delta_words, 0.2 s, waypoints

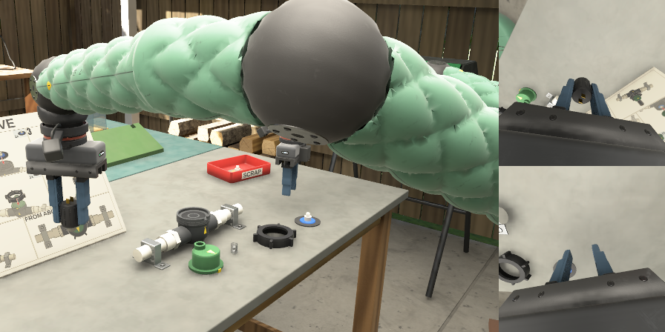R 116 454 1282, 0 100 0, 35 0 94, 38. L -276 344 805, 0 100 0, -99 0 11, 30. Camera 511, 1 30 95, 100 -3 0

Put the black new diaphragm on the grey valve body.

R right 22 down 2 near 45 tipaway 0 L right 0 close 14
